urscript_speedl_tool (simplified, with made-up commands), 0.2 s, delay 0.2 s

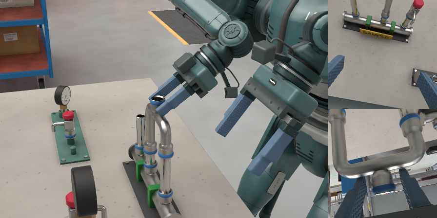R -7 408 887, -76 61 -22, 28 -1 -96, 50. L 118 353 617, -57 80 -17, -28 0 96, 110. Base. Camera 669, 0 43 90, 100 -1 0

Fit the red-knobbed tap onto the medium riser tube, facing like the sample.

right: speedl(in_tool([-0.093, -0.018, -0.116, -0.02, 0.06, 0.02]), a=5)
right: rq_move(138)
left: speedl(in_tool([0.000, 0.000, 0.000, 0.00, 0.00, 0.00]), a=5)
left: rq_move(0)
set_base([0.000, 0.000, 0.00])
